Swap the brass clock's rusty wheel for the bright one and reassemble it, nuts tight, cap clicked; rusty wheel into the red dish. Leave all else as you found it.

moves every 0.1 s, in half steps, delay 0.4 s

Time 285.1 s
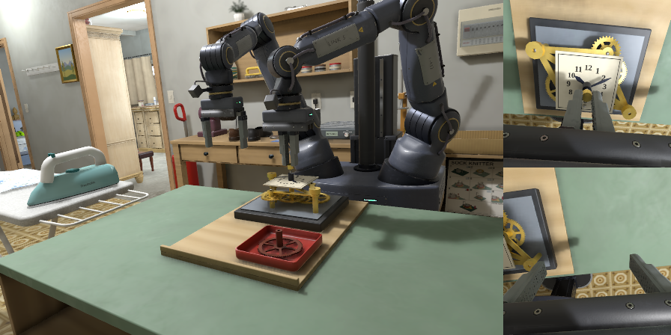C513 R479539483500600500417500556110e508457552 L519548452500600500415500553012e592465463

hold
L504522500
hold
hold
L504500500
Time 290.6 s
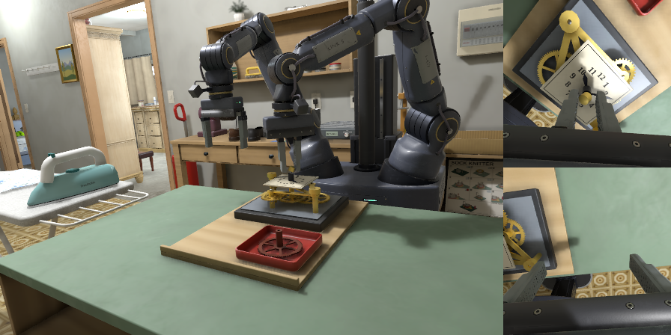C513 R479539483500600500417500556110e508457552 L519552452500600500401500485015e590464467

L504512500
L504518500
L504524500
hold
L504522502
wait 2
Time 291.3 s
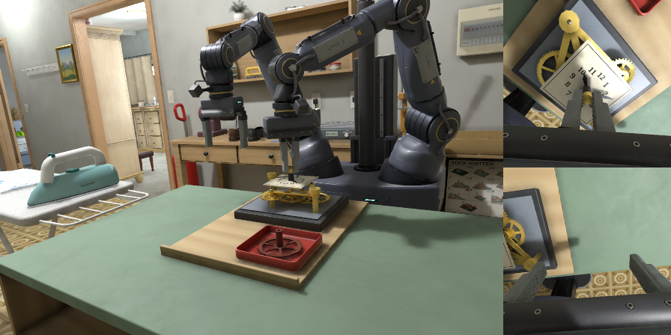C513 R479539483500600500417500556110e508457551 L519552452499600500401499485013e590464467

L504508502
L504498500
L504494500
hold
hold
hold
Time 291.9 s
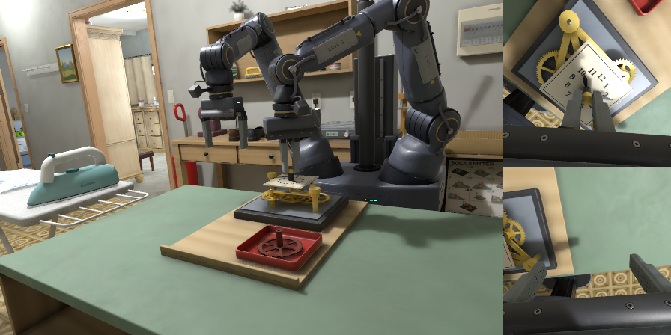C513 R479540483500600500417500556110e508457551 L519552452499600500401499485013e590464467

hold
L502492502
hold
hold
L502494500
L502496500500500500523
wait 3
L504500502
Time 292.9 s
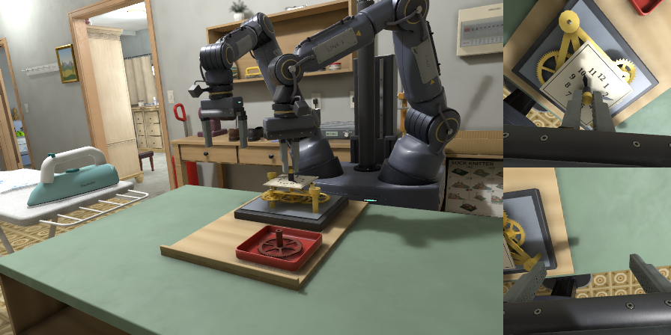C513 R479539483500600500417500556110e508457552 L519552452500600500401500485013e590464467

hold
hold
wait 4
L502492500
L502482500
L504464500
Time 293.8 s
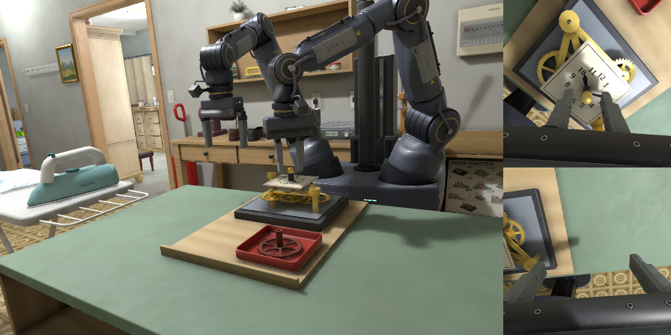C513 R479539483500600500417500556110e508457552 L519552452500600500401500485036e590464467

L504450502500502500540
L506440503500516500540
L512438503500530500540
L527428507500538500540
L547424514500540500540
L566432520500540500540
